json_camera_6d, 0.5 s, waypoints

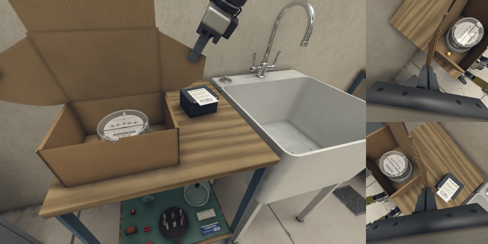R 28 -166 407, -41 51 75, 23 -74 63, 2. L -386 -102 323, 12 50 85, 66 60 -45, 2. Base. Camera 374, 0 -79 -61
{"right": {"position": [0.028, -0.166, 0.407], "rotation": [-0.881, -0.436, -0.186, 0.234, -0.741, 0.629], "gripper": 0.002}, "left": {"position": [-0.386, -0.102, 0.323], "rotation": [0.738, -0.622, 0.262, 0.663, 0.599, -0.449], "gripper": 0.002}, "base": [0.000, 0.000, 0.000]}

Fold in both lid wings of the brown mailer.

{"right": {"position": [-0.009, -0.126, 0.372], "rotation": [-0.514, -0.841, 0.168, 0.815, -0.417, 0.403], "gripper": 0.000}, "left": {"position": [-0.328, -0.076, 0.307], "rotation": [0.138, -0.895, 0.425, 0.990, 0.136, -0.036], "gripper": 0.000}, "base": [0.000, 0.000, 0.000]}
